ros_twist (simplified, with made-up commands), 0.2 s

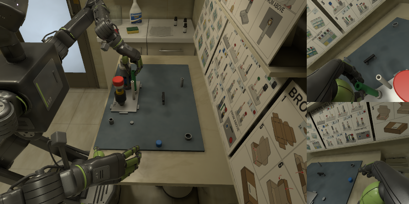R 401 -279 180, -1 82 -57, 100 1 -1, 96, tips 15 -12 123, 21 106 124, 4 106 125, -13 107 122, -28 104 102. L 401 178 149, 1 0 -100, -100 2 -1, 11, tips 15 -33 124, 24 -60 125, 6 -58 125, -10 -43 56, -22 -42 51. Base. Camera 518 -617 674, -2 74 -67, 100 2 0

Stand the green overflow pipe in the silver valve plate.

right_twist: {linear: {x: 0.000, y: 0.000, z: 0.000}, angular: {x: 0.00, y: 0.00, z: 0.00}}
right_gripper: {position: 0.096}
right_thumb: {thumb_x: 0.000, thumb_y: 0.000, thumb_z: 0.000}
right_index: {index_x: 0.000, index_y: 0.000, index_z: 0.000}
right_middle: {middle_x: 0.000, middle_y: 0.000, middle_z: 0.000}
right_ring: {ring_x: 0.000, ring_y: 0.000, ring_z: 0.000}
right_little: {little_x: 0.000, little_y: 0.000, little_z: 0.000}
left_twist: {linear: {x: -0.001, y: 0.000, z: -0.023}, angular: {x: 0.00, y: 0.00, z: 0.00}}
left_gripper: {position: 0.000}
left_thumb: {thumb_x: 0.000, thumb_y: 0.000, thumb_z: 0.000}
left_index: {index_x: 0.000, index_y: 0.000, index_z: 0.000}
left_middle: {middle_x: 0.000, middle_y: 0.000, middle_z: 0.000}
left_ring: {ring_x: 0.000, ring_y: 0.000, ring_z: 0.000}
left_little: {little_x: 0.000, little_y: 0.000, little_z: 0.000}
cmd_vel: {linear: {x: 0.000, y: 0.000}, angular: {z: 0.00}}
